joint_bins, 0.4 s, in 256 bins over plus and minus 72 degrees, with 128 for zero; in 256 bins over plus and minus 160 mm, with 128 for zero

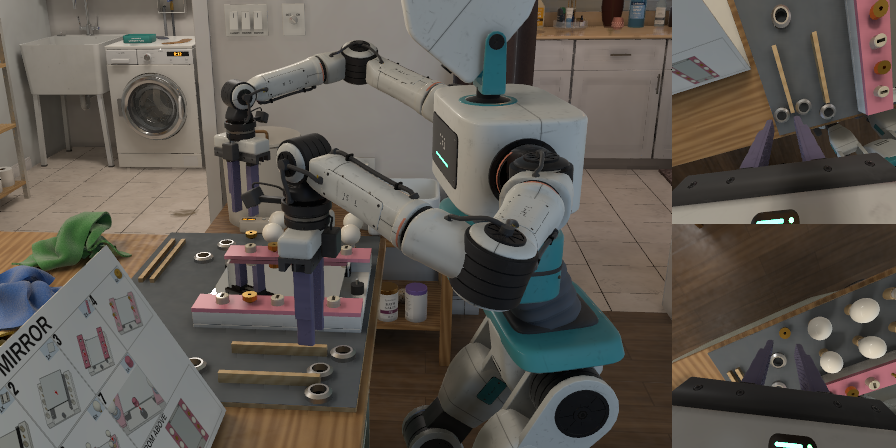R joints 117 48 -124 82 -70 80 -21, 525 -341 87, 1 1 -100, -74 67 0, 40. L joints 88 65 -72 113 96 -105 -150, 403 311 119, 0 0 -100, -32 -95 0, 38. Torso joints 293. Base. Camera 430 1302 651, -6 -94 -35, -100 7 -2

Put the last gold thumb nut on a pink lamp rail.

125 131 127 130 125 125 127 80 128 128 128 128 128 128 128 75 128 128 128 128
